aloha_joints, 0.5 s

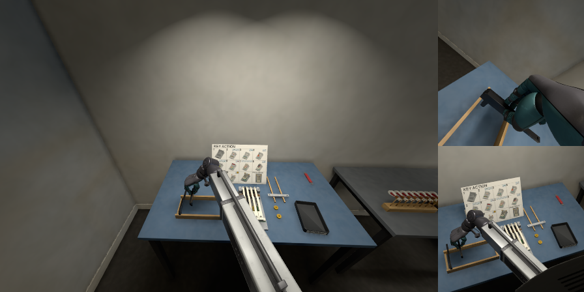R joints -22 90 136 37 -78 -74, 599 346 171, -1 2 -100, -3 100 2, 7, tips 15 37 121, 23 59 122, 7 59 123, -8 28 67, -16 30 60. Torso joints 693. Base. Camera 42 175 872, 83 2 -56, 3 -100 0
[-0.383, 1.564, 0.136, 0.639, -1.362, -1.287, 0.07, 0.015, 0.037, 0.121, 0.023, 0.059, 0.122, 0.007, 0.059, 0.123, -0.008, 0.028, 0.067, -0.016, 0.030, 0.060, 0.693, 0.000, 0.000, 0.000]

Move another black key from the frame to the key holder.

[-0.428, 1.465, 0.150, 0.656, -1.251, -1.314, 0.00, 0.016, 0.048, 0.117, 0.022, 0.055, 0.121, 0.006, 0.053, 0.121, -0.008, 0.028, 0.065, -0.015, 0.030, 0.062, 0.693, 0.000, 0.000, 0.000]
